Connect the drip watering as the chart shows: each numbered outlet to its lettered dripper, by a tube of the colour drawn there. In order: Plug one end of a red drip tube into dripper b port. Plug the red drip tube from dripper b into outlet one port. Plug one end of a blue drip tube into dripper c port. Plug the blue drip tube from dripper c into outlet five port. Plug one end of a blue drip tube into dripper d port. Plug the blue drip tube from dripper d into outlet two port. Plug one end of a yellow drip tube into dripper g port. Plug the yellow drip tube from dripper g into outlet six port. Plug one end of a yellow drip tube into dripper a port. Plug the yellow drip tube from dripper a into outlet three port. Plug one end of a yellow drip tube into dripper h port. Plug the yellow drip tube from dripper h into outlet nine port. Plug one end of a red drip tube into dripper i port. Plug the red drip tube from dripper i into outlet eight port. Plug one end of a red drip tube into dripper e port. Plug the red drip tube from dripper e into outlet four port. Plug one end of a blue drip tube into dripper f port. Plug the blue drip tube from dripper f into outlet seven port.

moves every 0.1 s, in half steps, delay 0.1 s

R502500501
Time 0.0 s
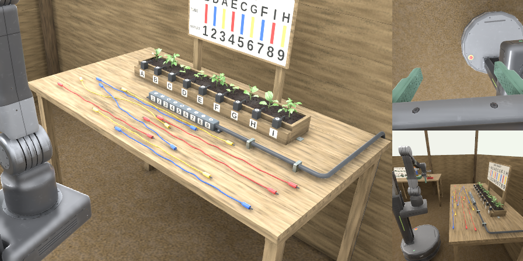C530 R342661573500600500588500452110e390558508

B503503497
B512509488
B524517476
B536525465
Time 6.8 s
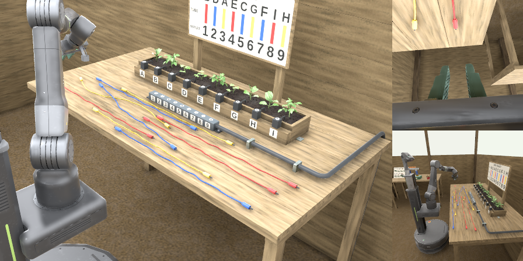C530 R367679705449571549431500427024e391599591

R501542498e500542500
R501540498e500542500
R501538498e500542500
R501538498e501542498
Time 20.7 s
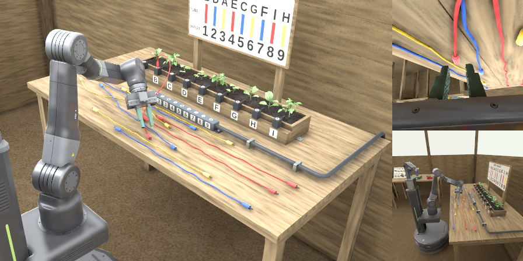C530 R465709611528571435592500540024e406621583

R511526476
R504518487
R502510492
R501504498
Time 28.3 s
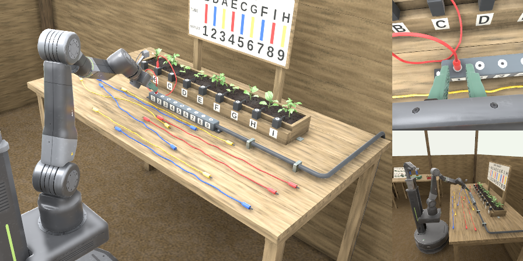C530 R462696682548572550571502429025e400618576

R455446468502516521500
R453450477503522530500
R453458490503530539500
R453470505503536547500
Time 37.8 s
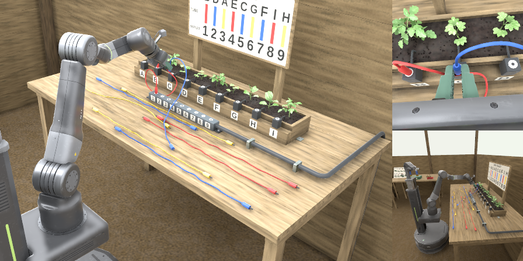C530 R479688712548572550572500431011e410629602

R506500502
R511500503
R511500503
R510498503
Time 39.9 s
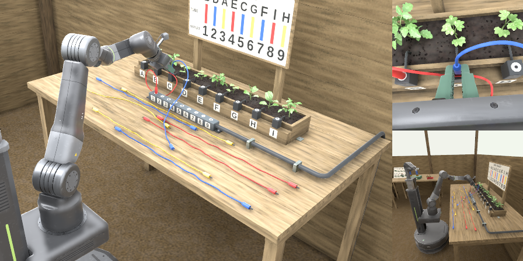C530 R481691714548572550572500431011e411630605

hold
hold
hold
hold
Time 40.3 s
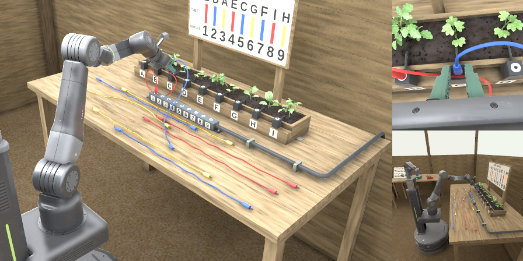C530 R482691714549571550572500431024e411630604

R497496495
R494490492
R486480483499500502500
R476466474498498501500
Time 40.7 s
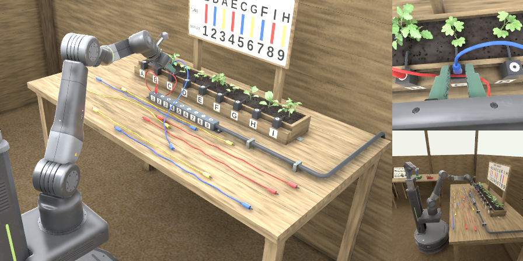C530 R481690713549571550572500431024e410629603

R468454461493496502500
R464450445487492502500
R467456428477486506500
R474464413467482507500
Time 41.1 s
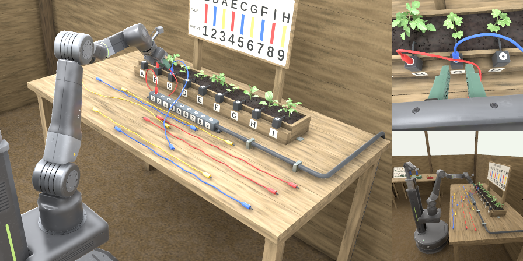C530 R474680703545575547575496434024e406624593

R486480402455478510500
R497494391447472511500
R507508381442468514500
R510514378440466513500
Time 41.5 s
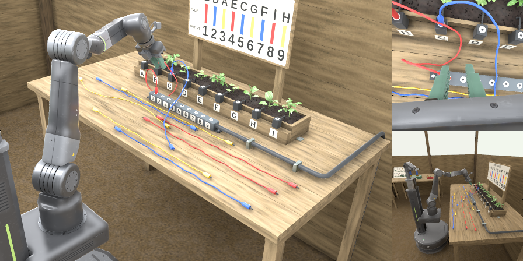C530 R472677682533591527586482453024e407622586

R513520374437466515500
R515522373435468514500
R518524372436468512500
R518526370436466512500
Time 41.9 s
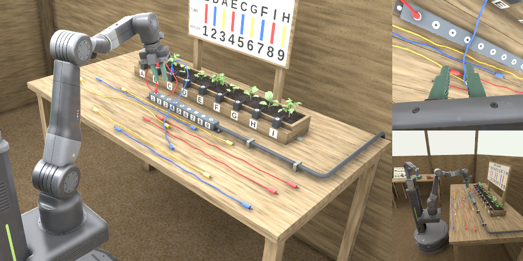C530 R475682656522597491596477485024e410622586

R519530368436466512500
R520534370438468513500
R519538374445472511500
R519544382451474510500
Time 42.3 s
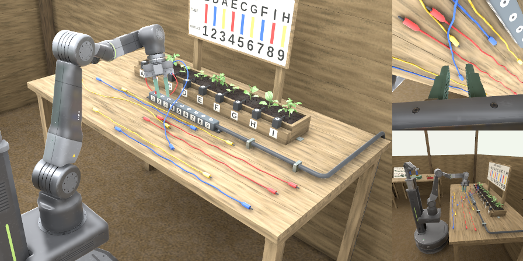C530 R479688629520587454597486518024e411622584

R517546396460478509500
R515546417469484505500
R510538438479490502500
R506528458487494500500
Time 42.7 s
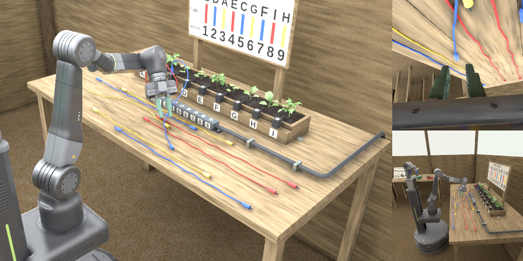C530 R482698609524573436594498533024e413621582

R503516476494496500500
R501506490
hold
hold
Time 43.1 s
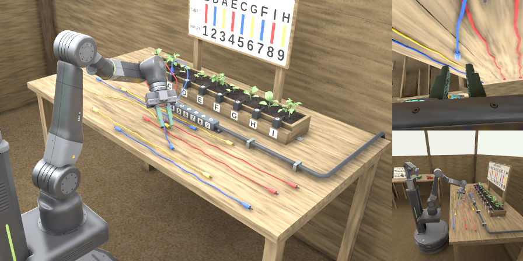C530 R483701605525571434593500536024e413621582

hold
hold
R498500499
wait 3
R503504490
R506510481
R510518467
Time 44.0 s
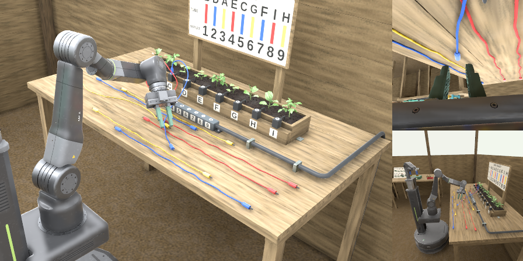C530 R483702604525571434593500536024e413621582

R513524458500502500500
R514530454
R514534454
R511532464
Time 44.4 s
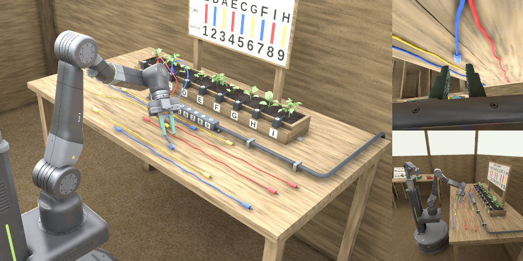C530 R486708595524571434594500535024e415621580

R507526477
R504518487
R500510492
R499504498
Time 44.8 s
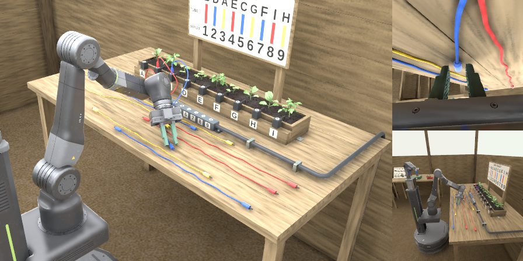C530 R488713591525571434594500535024e416621580

hold
R500500500500500500476
hold
hold
hold
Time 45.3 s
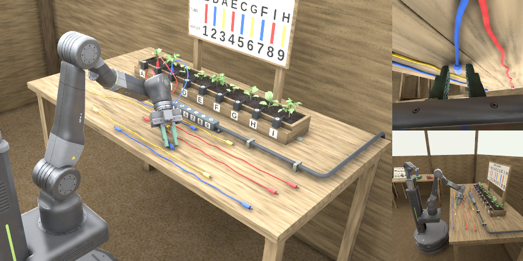C530 R488713591525571434594500535024e416621580

hold
hold
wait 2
R499490502502502499500
R498478506506504500500
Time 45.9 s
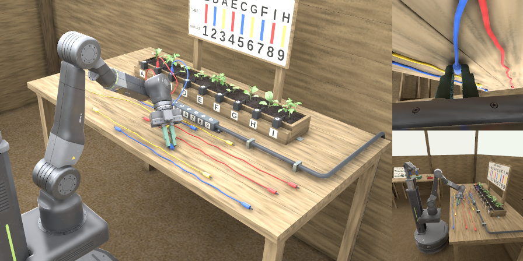C530 R488713591524571434594500535011e416621580

R500464515513506498500
R501454523520510496500
R501442538531518493500
R502430549540522491500
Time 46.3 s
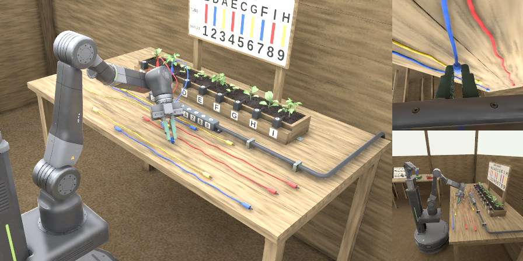C530 R488705595522578441596494528011e412619575

R504426562549526490500
R505426573555530489500
R507432581560534489500
R510438586560534487500
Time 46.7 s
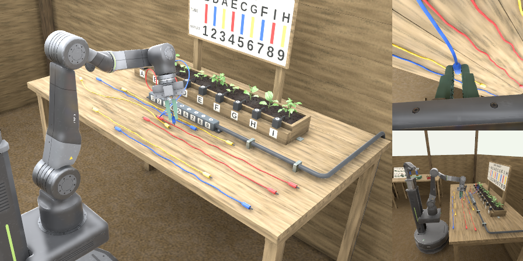C530 R489690609519593469598481503011e408618569

R512450593562534487500
R512458598563532485500
R513470602563534485500
R514478607562534487500
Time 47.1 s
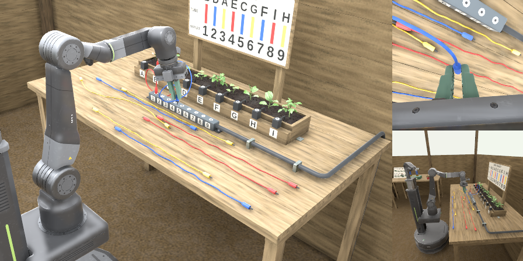C530 R492679632527596511591478465011e406617567

R515488605560532487500
R514496600558530486500
R510512584552526488500
R508530565540520491500
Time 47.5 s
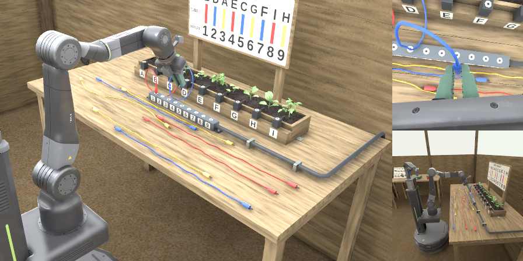C530 R495677651539584538580489441011e404617567

R502550542530514492500
R499564523521510494500
R498570508513506498500
R496564501506504500500
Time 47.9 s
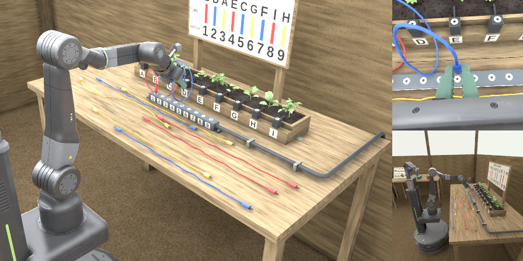C530 R496688659547573549573499432011e405617569

R495548496502502499500
R495530496
R499514498
hold
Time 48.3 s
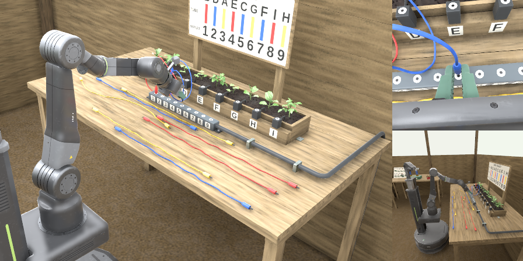C530 R495697659548572550572500431011e406618571

R499500498
R499500498
hold
hold
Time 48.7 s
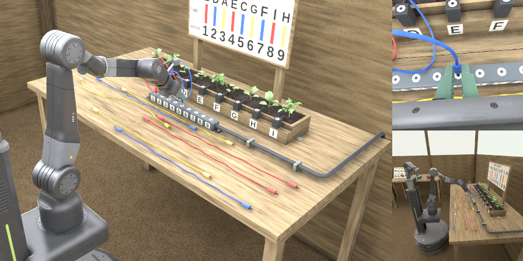C530 R495697659548572550572500431011e407618571

R498508499
R498516499
R498518499
R498516499
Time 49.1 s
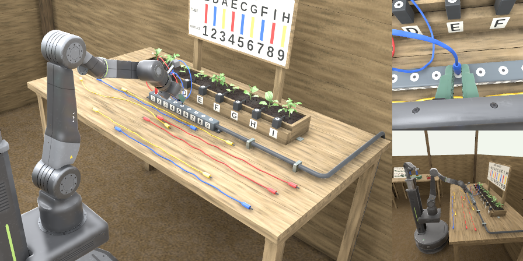C530 R495700659548572550572500431011e407618572

R499516498
R501516498
R500518500
R500522500
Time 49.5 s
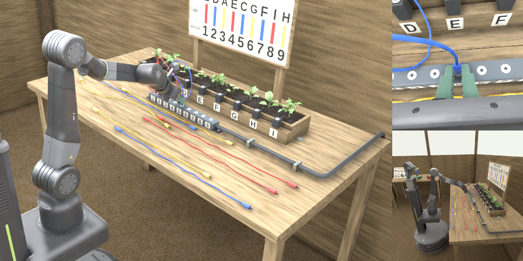C530 R495702659548571551572500431011e408618572

R500524500
R500526500
R500520500
R500518500
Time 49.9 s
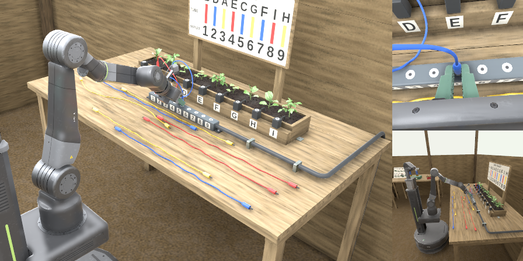C530 R495704659549570551572500431011e408618573

R500510500
R500500500
R500498500
hold
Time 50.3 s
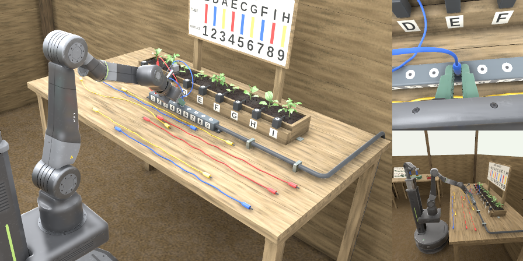C530 R495703659548572550572500431011e408618573

hold
R500498500502500501513
hold
hold
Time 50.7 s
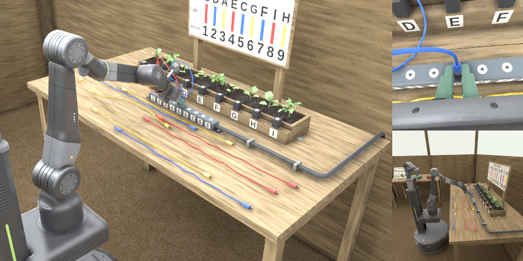C530 R495703659548572550572500431011e408618573

hold
hold
hold
R497496495
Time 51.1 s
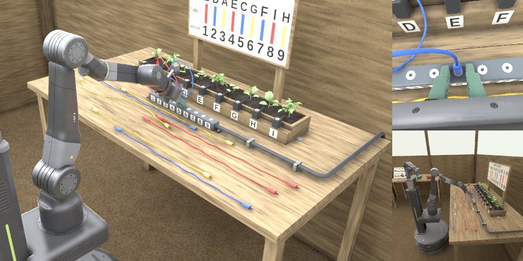C530 R495703659548572551572500431024e408618573

R494490492
R486480485498500499500
R476468476496498499500
R469454466492494500500
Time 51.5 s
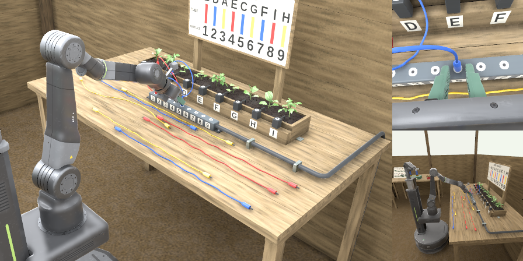C530 R492699656548572550573499431024e405617569

R464446460485490500500
R466444461477484499500
R471448464468478501500
R480458471458470500500
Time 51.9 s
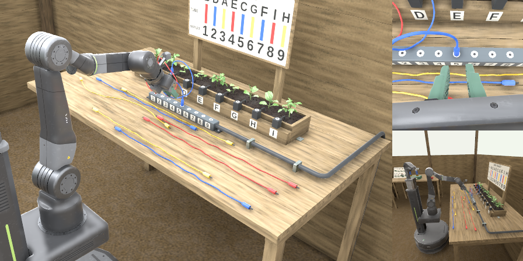C530 R485688648543579543580489441024e398616559

R491470481450464500500
R500478485444460500500
R503482489442460499500
R505486489442458499500
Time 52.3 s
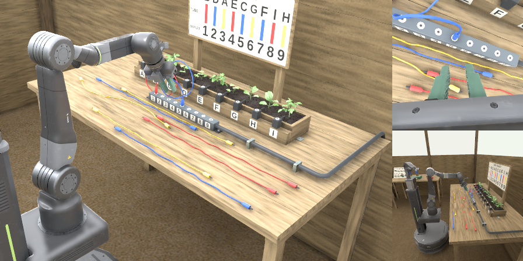C530 R484682644535592521592471473024e402617565

R508488488440458499500
R510492486440458499500
R510496488442460499500
R510498488442460499500
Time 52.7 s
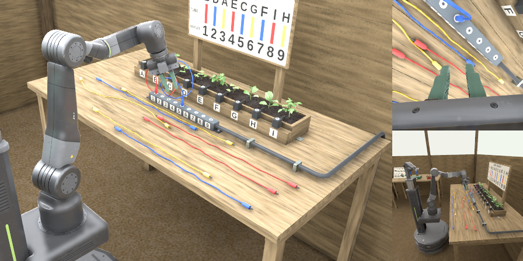C530 R486681642534594490593468516024e408619577

R510500488442458499500
R514508488444460498500
R518520489446462498500
R520536489452466498500
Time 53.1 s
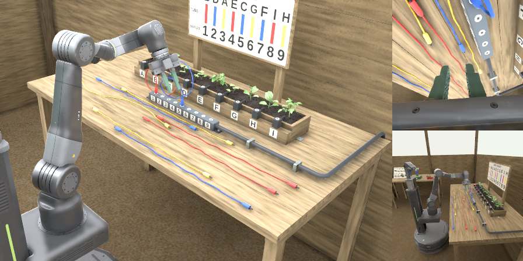C530 R489683640541584464582482554024e412623587

R524552489461472499500
R524560490469478499500
R523564492477484499500
R519556493485490500500
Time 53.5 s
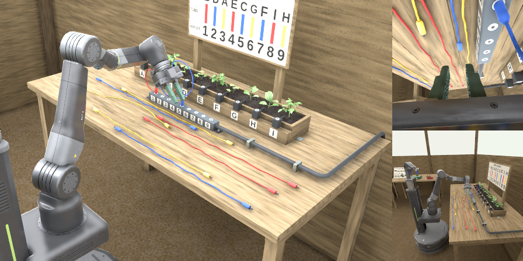C530 R494695638549573453572497570024e415626594

R514542494492494500500
R507524496496496499500
hold
R501500498
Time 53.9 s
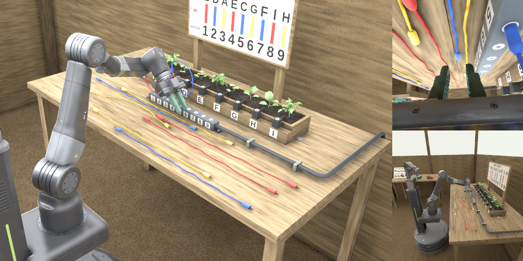C530 R497701637551571451569500572024e417628597

hold
hold
hold
hold
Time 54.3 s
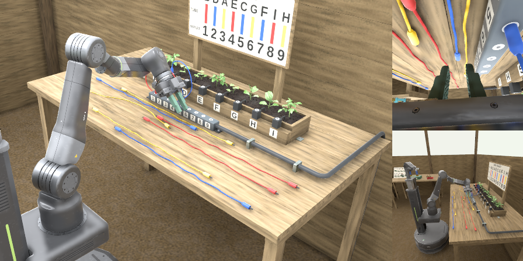C530 R497701637551571451569500572024e417628597

R504502493
R511508484
R519516472
R525522464
R531528459
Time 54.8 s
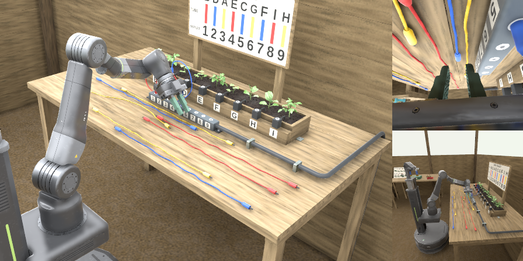C530 R501705632551571451569500572024e419627595

R530532463
R523530471
R514524481
R508516488
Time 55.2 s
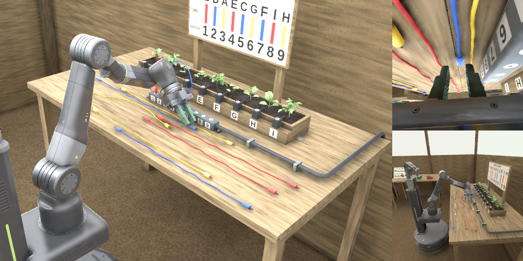C530 R506710627551571451569500572024e422628595

R504510493
hold
R499500498500502500500
R498498499500502500476
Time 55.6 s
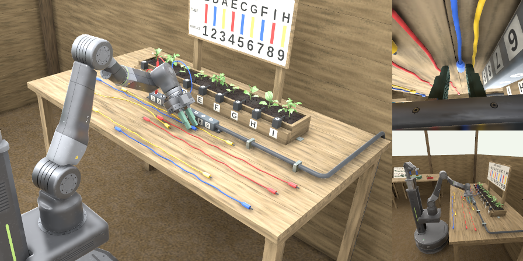C530 R507713626551571451569500572024e423628595

hold
hold
hold
hold
